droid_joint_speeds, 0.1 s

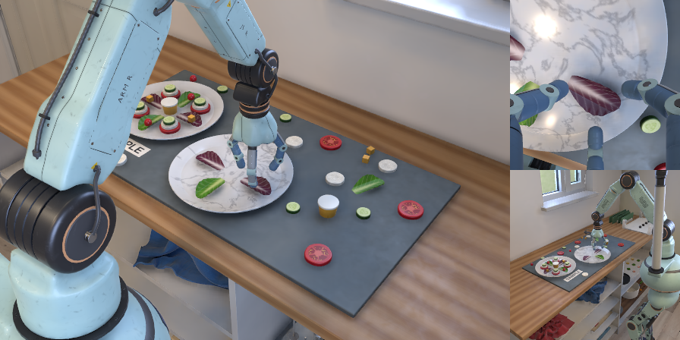R joints -7 31 110 -1 33 95, 459 56 60, 1 0 -100, 5 -100 0, 62, tips 0 -39 147, 34 19 146, -34 20 146. Torso joints 303. Base. Camera -267 -574 829, 59 51 -63, 65 -76 -2

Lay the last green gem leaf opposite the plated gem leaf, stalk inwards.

[0.39, 0.16, -0.52, 0.08, 0.34, -1.58, 0.56, 0.000, 0.000, 0.000, 0.000, 0.000, 0.000, 0.000, 0.000, 0.000, 0.000, 0.000, 0.000, 0.00]
